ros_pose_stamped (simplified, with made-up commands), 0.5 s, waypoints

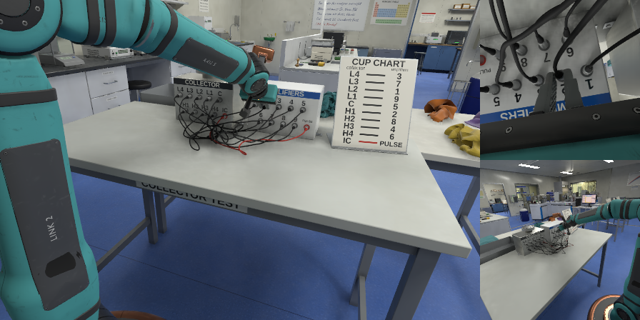R 766 -181 116, 81 -3 -58, 4 100 0, 12. Camera -182 -386 364, 86 26 -43, 30 -95 3
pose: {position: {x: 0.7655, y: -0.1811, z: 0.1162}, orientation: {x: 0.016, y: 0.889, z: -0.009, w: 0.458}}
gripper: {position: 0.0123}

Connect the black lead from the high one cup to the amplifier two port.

pose: {position: {x: 0.7658, y: -0.1792, z: 0.1155}, orientation: {x: 0.015, y: 0.889, z: -0.009, w: 0.458}}
gripper: {position: 0.0001}
